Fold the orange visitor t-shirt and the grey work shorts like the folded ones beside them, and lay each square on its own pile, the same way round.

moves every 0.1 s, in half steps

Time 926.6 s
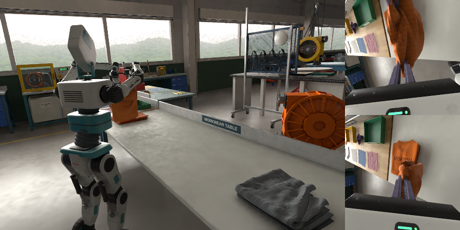C514 R399563768471583548543556429007e431528664 L361563744471583548543556429011e305502709

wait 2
R502502499500498498500 L502502499
R503506495 L503506497
R506514491498500500500 L506512491500498500500
R507518487498500500500 L507518487
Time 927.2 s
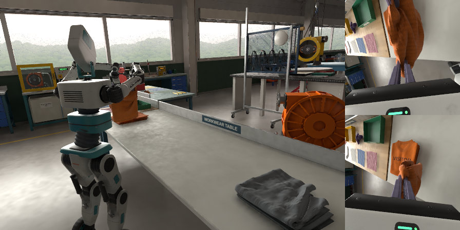C514 R400565767471583547544556429007e433529663 L362565743471583547544556429011e306502709

R510520484497500497500 L510520482498500500500
R515520479497500497500 L514522477496500499500
R517522469497498497500 L517522469495498497500
R523522464495498497500 L523520464495500497500
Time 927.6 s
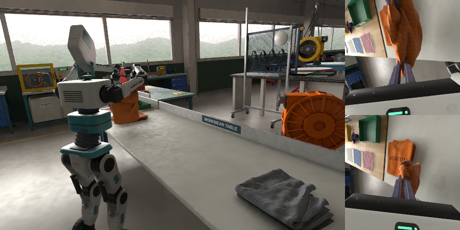C514 R403570762473585545545553428007e440531661 L364570738472585545545553428011e309504710

R524518460495500497500 L526518461495500497500
R524516458495500497500 L524518460495500497500
R526518459495500497500 L524518460495500497500
R524518460495500497500 L524520460495498497500e522500493
